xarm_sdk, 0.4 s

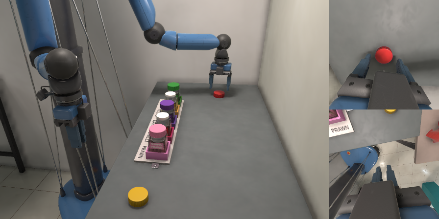R 309 -338 142, 0 0 -100, 36 -93 0, 17. L 454 441 51, 0 0 -100, -98 -19 0, 74. Base. Camera 830 -733 541, -46 77 -45, 86 50 -2
right.set_servo_cartesian([309.3, -338.1, 141.7, -179.8, -0.2, 20.8])
right.set_gripper_position(156)
left.set_servo_cartesian([453.7, 441.3, 50.7, -180.0, 0.2, -79.1])
left.set_gripper_position(668)
base.move(0.0, 0.0, 0.0)

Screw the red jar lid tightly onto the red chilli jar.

right.set_servo_cartesian([309.6, -338.1, 141.6, -179.8, -0.1, 20.8])
left.set_servo_cartesian([454.6, 440.3, 40.6, -179.9, 0.1, -79.1])
base.move(-0.1, 0.1, 0.0)
